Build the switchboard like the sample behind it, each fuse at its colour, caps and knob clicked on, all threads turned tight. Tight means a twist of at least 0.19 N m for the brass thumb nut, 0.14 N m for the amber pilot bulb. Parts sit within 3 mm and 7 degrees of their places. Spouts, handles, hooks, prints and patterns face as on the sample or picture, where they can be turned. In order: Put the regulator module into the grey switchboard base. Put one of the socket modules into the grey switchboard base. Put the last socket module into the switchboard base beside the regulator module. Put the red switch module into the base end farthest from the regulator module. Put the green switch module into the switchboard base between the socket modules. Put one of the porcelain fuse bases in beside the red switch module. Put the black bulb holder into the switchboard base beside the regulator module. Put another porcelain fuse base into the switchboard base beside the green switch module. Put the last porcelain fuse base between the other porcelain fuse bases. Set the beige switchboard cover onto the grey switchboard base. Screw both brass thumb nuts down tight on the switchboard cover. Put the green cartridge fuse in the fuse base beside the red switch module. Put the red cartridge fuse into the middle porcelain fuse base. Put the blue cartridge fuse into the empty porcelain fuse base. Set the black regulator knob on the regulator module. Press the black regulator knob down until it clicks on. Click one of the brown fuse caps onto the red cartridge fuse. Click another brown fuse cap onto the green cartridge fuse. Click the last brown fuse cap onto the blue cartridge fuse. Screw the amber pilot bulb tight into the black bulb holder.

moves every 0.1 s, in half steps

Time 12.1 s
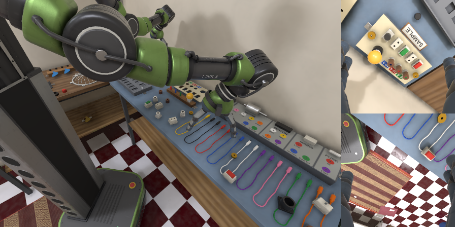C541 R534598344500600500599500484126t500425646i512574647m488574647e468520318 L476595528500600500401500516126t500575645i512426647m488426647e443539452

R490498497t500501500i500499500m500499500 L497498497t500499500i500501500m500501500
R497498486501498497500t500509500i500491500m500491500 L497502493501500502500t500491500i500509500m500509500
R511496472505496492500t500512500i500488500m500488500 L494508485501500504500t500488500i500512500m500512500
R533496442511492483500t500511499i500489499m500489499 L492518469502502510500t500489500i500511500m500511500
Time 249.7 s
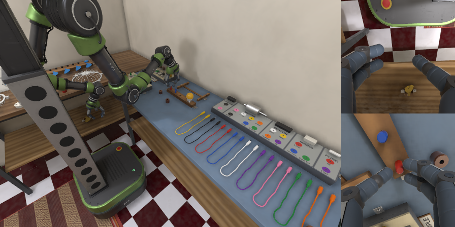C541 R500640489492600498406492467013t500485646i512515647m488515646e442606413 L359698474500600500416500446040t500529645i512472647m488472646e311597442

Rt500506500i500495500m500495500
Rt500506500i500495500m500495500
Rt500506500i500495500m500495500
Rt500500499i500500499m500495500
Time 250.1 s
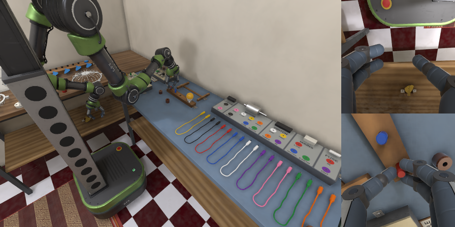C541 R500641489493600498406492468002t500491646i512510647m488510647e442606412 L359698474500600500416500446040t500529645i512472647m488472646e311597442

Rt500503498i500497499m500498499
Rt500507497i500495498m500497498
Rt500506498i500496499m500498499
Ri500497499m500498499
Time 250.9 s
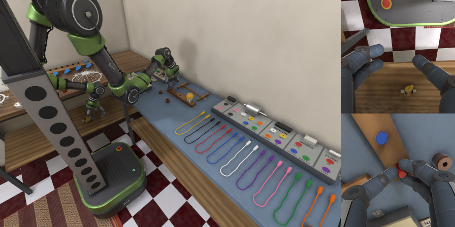C541 R500641489492600498406492468001t500492645i512510647m488510647e442606412 L359698474500600500416500446040t500529645i512472647m488472646e311597442

R487460505
R470454512500498500500
R438456528500496500500
R407462543498494501500
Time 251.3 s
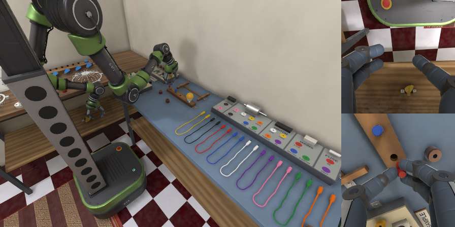C541 R496635491493600498406492467001t500492645i512510647m488510647e441606414 L359698474500600500416500446040t500529645i512472647m488472646e311597442

R382470555498492501500m500497498
R366476563500490500500i500496498
R358482566500490500500t500505498
R356484567500490500500
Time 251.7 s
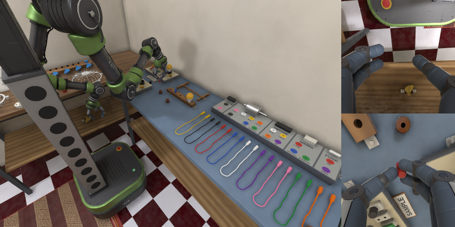C541 R477630500493600497408492462001t500492645i512509646m488510646e436605418 L359698474500600500416500446040t500529645i512472647m488472646e311597442

R356486567500490500500
R355486569500488500500m500496499
R355486567501488502500
R356486567501488502500
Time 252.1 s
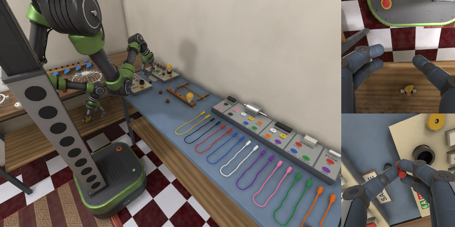C541 R455628512494600496410493457000t500492645i512509646m488510646e430603425 L359698474500600500416500446040t500529645i512472647m488472646e311597442

R362486565501490502500
R369488560500492500500
R394492548500494500500
R421496535
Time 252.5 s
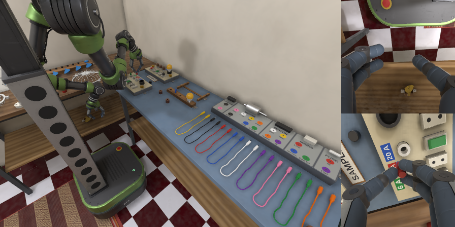C541 R435626522494600496412492453000t500492645i512509646m488510646e423599433 L359698474500600500416500446040t500529645i512472647m488472646e311597442

R453504518
R479512506
R494514500
R499514498
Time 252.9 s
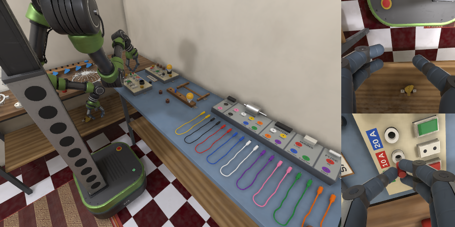C541 R429627524494600496413492452000t500492645i512509646m488510646e421598435 L359698474500600500416500446040t500529645i512472647m488472646e311597442

R499510498
R499508498
hold
hold
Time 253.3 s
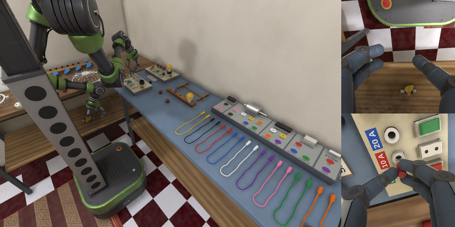C541 R429628524494600496413492452000t500492645i512509646m488510646e421598435 L359698474500600500416500446040t500529645i512472647m488472646e311597442

hold
R500500496
hold
R500504496501500502500
R502512493501500504500
R502520493
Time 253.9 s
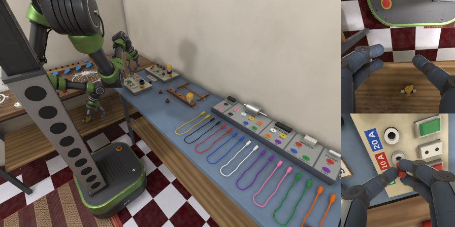C541 R429629524492600496413491452000t500492645i512509646m488510646e421598434 L359698474500600500416500446040t500529645i512472647m488472646e311597442

R502526493501500504500
R500528496
R499530496
R499530496
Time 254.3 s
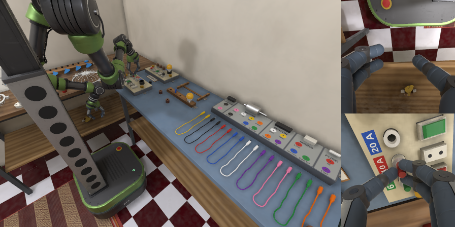C541 R429634524491600496413490452000t500492645i512509646m488510646e422599433 L359698474500600500416500446040t500529645i512472647m488472646e311597442

R499528496
R499522496
hold
hold
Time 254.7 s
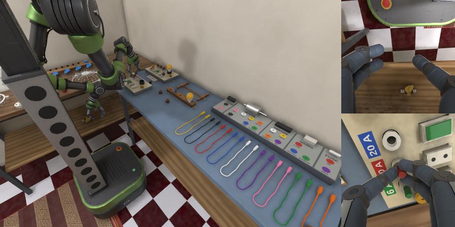C541 R429637524491600496413490452000t500492645i512509646m488510646e422600432 L359698474500600500416500446040t500529645i512472647m488472646e311597442

R499502498
hold
hold
hold
Rt500501499i500500499m500500499
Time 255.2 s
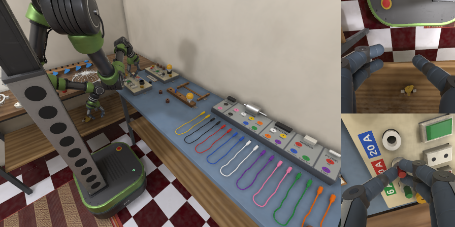C541 R429637524491600496413490452000t500492645i512509646m488510646e422600432 L359698474500600500416500446040t500529645i512472647m488472646e311597442

Rt500493500i500506500m500506500
Rt500488500i500510500m500510500
Rt500488501i500510501m500510501
Ri500508501
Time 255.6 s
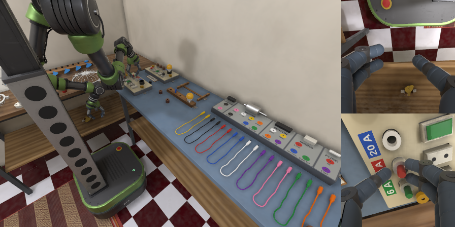C541 R429637524491600496413490452021t500481646i512519646m488519647e422600432 L359698474500600500416500446040t500529645i512472647m488472646e311597442

Rt500497500i500503500m500503500
hold
hold
hold
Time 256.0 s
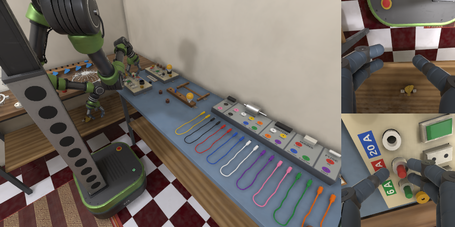C541 R429637524491600496413490452024t500479645i512520646m488520647e422600432 L359698474500600500416500446040t500529645i512472647m488472646e311597442

R499498496
R500484496
R504466494
R522458485
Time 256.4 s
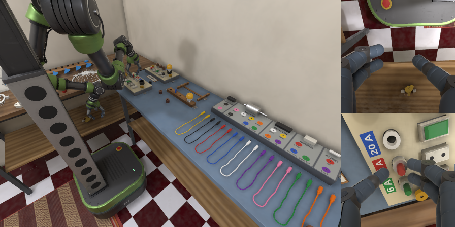C541 R429634524491600496413491452024t500479645i512520646m488521647e422599432 L359698474500600500416500446040t500529645i512472647m488472646e311597442

R547458471500502500500
R584472450500504500500
R615484432500506500500
R636496419499508498500m500499500
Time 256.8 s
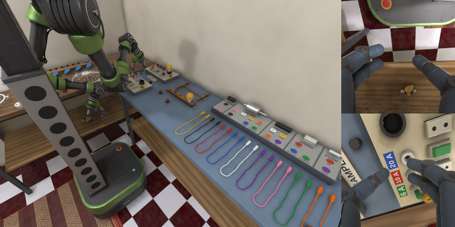C541 R442629517491600497412490454024t500479645i512520646m488521647e425601429 L359698474500600499416500446040t500529645i512472647m488472646e311597442

R646500413499508498500
R650504411499510498500
R650506411499510498500
R650508411499510498500
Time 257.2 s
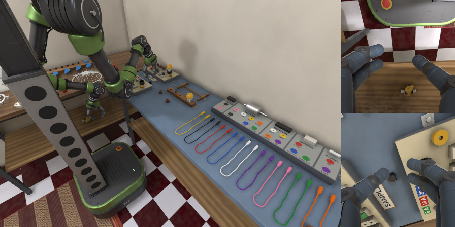C541 R466630503491600497409491458024t500479645i512520646m488520646e432605420 L359698474500600500416500446040t500529645i512472647m488472646e311597442

R650508411499510498500
R650508411501510497500
R651508413501510497500
R646514413499510498500
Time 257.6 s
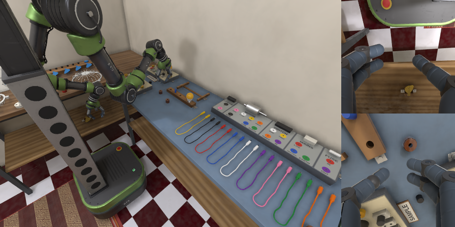C541 R489631490491600498407491463024t500479645i512520646m488520646e438607413 L359698474500600500416500446040t500529645i512472647m488472646e311597442

R638518418499508498500
R609526434499506498500
R578530452
R543524473
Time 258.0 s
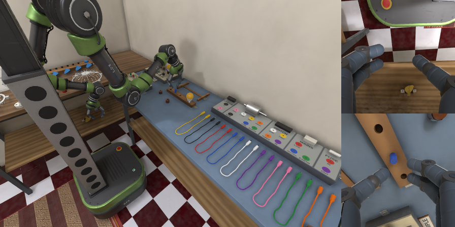C541 R506635480492600498406491466024t500479645i512520646m488520646e443607410 L359698474500600500416500446040t500529645i512472647m488472646e311597442

hold
hold
hold
hold
R499512498499502498500t500505500i500496500m500495500
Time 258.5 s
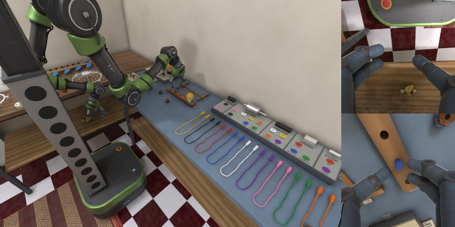C541 R508636479492600498406492467024t500479645i512520646m488520646e444607409 L359698474500600500416500446040t500529645i512472647m488472646e311597442

R501522497
R501530497t500505500i500496500m500495500
R501532497t500505500i500496500m500495500
R499526498t500505500i500496500m500495500
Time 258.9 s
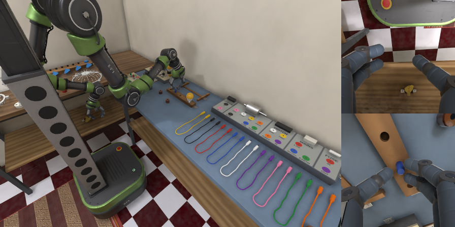C541 R508640479493600497406492467013t500485645i512516646m488514647e443607409 L359698474500600500416500446040t500529645i512472647m488472646e311597442

Rt500505500i500496500m500495500
Rt500505500i500496500m500495500
Rt500505500i500496500m500495500
Rt500501500i500496500m500499500
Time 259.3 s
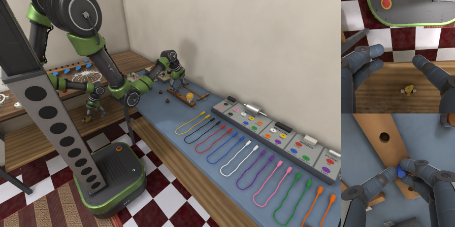C541 R508641479493600497406492467003t500490646i512512647m488509647e443607408 L359698474500600500416500446040t500529645i512472647m488472646e311597442

Rt500501499i500499500m500498499
Rt500504498i500498499m500496498
Rt500506497i500497498m500495498
hold
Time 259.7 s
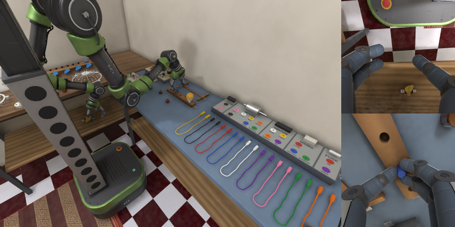C541 R508641479493600497406492467001t500491645i512511647m488508646e443607408 L359698474500600500416500446040t500529645i512472647m488472646e311597442

Rt500505498i500496498m500497499
Rt500503500i500497499m500499500
hold
R499498498t500503499
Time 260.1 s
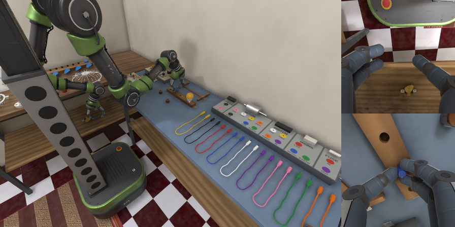C541 R508641479493600497406492467001t500492645i512512646m488508647e443607408 L359698474500600500416500446040t500529645i512472647m488472646e311597442

R499486498
R496472500
R484460504
R468454512
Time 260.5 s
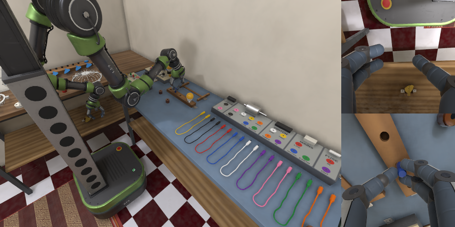C541 R508638479493600497406492467001t500492645i512512646m488508647e443607409 L359698474500600500416500446040t500529645i512472647m488472646e311597442

R436456529500498500500
R406462545500494500500
R378470561500492500500
R363478566500490500500
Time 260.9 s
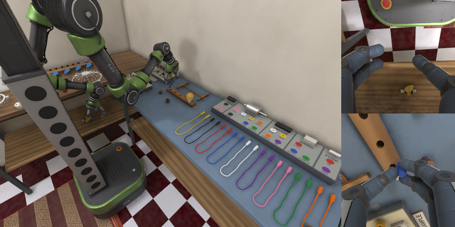C541 R496632486493600497406493465001t500492645i512512646m488508647e440607411 L359698474500600500416500446040t500529645i512472647m488472646e311597442

R355482569500490500500
R355486569500488500500
R354486572501488502500i500496499m500498499
R354486572501488502500 L499502498
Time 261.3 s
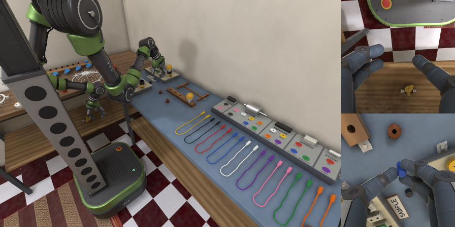C541 R474629497494600497409493460001t500492645i512512646m488508647e434607415 L359698474500600500416500446040t500529645i512472647m488472646e311597442

R354486572501490502500
R355486569501490502500
R359486568500490500500
R366488563500492500500
